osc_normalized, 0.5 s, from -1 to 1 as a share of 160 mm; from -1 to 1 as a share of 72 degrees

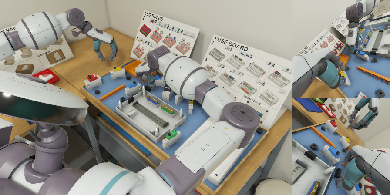R 835 98 52, 18 -6 -98, 34 94 0, 33, tips 22 21 153, 22 95 155, 8 54 93. L 825 324 171, 0 0 -100, -59 81 0, 22, tips 22 -37 153, 33 -79 154, 10 -79 154. Camera -44 -398 824, 66 38 -65, 46 -89 -6

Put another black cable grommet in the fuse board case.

[-0.001, 0.001, -0.074, 0.000, 0.000, 0.000, 0.96, 0.001, 0.087, 0.000, 0.008, -0.075, 0.001, 0.000, 0.000, 0.000, 0.000, 0.000, 0.000, 0.000, 0.000, 0.000, 0.63, 0.000, 0.000, 0.000, 0.000, 0.000, 0.000, 0.000, 0.000, 0.000]
